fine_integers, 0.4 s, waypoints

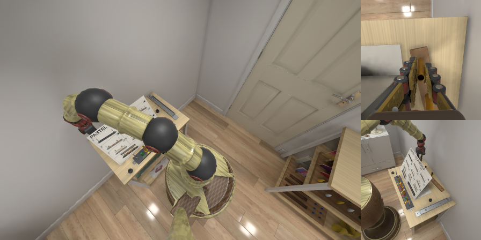R 702 248 881, 0 -1 -100, 100 1 0, 14. Base. Camera 26 145 1755, 33 -38 -86, -75 -67 1
70152,24824,88129,22091,22306,-107,1359,0,0,0

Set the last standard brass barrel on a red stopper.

70130,24832,91054,22094,22308,-123,0,-2,3,1
